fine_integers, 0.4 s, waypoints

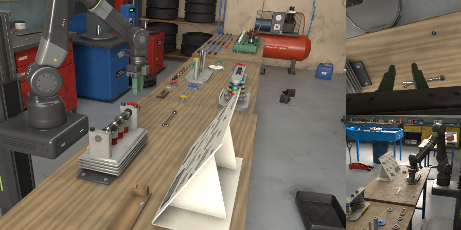R 354 224 951, 0 0 -100, 13 99 0, 32. Base. Camera 840 -980 1400, -24 89 -40, 96 28 5
35441,22376,95098,2077,31307,-43,3249,0,0,0

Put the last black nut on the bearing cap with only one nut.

33509,27619,92902,-6114,30801,11,3249,8,10,0
